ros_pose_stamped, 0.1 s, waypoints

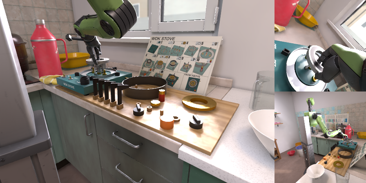R 470 -434 948, 9 -20 -98, 86 -47 18, 23, tips 14 29 124, 24 66 126, 5 67 126, -10 44 55. Base. Camera -389 -131 1097, 78 -52 -35, -56 -83 -2
pose: {position: {x: 0.4698, y: -0.4338, z: 0.9482}, orientation: {x: 0.858, y: 0.502, z: -0.010, w: 0.110}}
gripper: {position: 0.0226}
thumb: {thumb_x: 0.0144, thumb_y: 0.0286, thumb_z: 0.1239}
index: {index_x: 0.0240, index_y: 0.0659, index_z: 0.1256}
middle: {middle_x: 0.0051, middle_y: 0.0665, middle_z: 0.1258}
ring: {ring_x: -0.0098, ring_y: 0.0437, ring_z: 0.0554}
base: {forward: 0.0000, left: 0.0000, turn_left: 0.000}

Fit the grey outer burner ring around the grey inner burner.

pose: {position: {x: 0.4700, y: -0.4351, z: 0.9512}, orientation: {x: 0.858, y: 0.501, z: -0.009, w: 0.115}}
gripper: {position: 0.0083}
thumb: {thumb_x: 0.0192, thumb_y: 0.0636, thumb_z: 0.1083}
index: {index_x: 0.0204, index_y: 0.0445, index_z: 0.1176}
middle: {middle_x: 0.0049, middle_y: 0.0458, middle_z: 0.1159}
